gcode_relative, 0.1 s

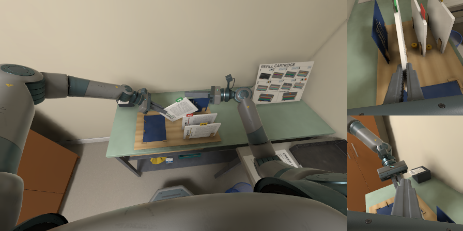R 592 -149 289, 37 90 -21, 84 -42 -33, 0. L 618 -23 135, -4 -76 -65, -100 8 -3, 7. Base. Head -8 53. Camera 129 -11 736, 59 -8 -80, -14 -99 0

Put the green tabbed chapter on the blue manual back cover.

T1 G91 G1 X0.7 Y-1.1 Z-1.8 A-3.7 B-0.2 C2.0 S0.4
T2 G91 G1 X0.0 Y0.0 Z0.0 A0.0 B0.0 C0.0 S0.0
